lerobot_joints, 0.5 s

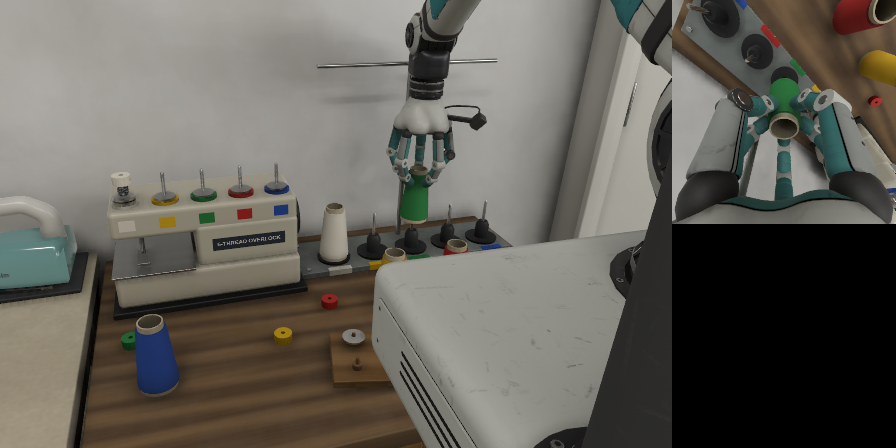R joints 7 53 72 0 55 -91, 717 -79 165, 0 0 -100, 11 99 0, 33, tips 0 -24 146, 24 -8 146, 15 20 146, -15 20 146, -23 -8 146. Torso joints 748. Base. Camera -156 340 524, 86 -26 -44, -28 -96 2
{"j1.pos": 7.0, "j2.pos": 53.1, "j3.pos": 71.6, "j4.pos": 0.1, "j5.pos": 55.3, "j6.pos": -90.6, "grip.pos": 21, "thumb_x.pos": 0.0, "thumb_y.pos": -24.4, "thumb_z.pos": 146.3, "index_x.pos": 23.8, "index_y.pos": -7.7, "index_z.pos": 145.9, "middle_x.pos": 14.7, "middle_y.pos": 20.2, "middle_z.pos": 146.1, "ring_x.pos": -14.5, "ring_y.pos": 19.8, "ring_z.pos": 145.9, "little_x.pos": -23.1, "little_y.pos": -7.8, "little_z.pos": 146.0, "t1.pos": 748.2, "forward.pos": 0.0, "left.pos": 0.0, "turn_left.pos": 0.0}

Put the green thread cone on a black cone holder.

{"j1.pos": 6.9, "j2.pos": 59.0, "j3.pos": 70.4, "j4.pos": 0.1, "j5.pos": 50.5, "j6.pos": -90.6, "grip.pos": 12, "thumb_x.pos": 0.0, "thumb_y.pos": -20.4, "thumb_z.pos": 145.3, "index_x.pos": 17.8, "index_y.pos": -5.7, "index_z.pos": 143.9, "middle_x.pos": 10.7, "middle_y.pos": 15.2, "middle_z.pos": 144.1, "ring_x.pos": -10.5, "ring_y.pos": 14.8, "ring_z.pos": 143.9, "little_x.pos": -17.1, "little_y.pos": -5.8, "little_z.pos": 144.0, "t1.pos": 748.4, "forward.pos": 0.1, "left.pos": 0.0, "turn_left.pos": 0.0}
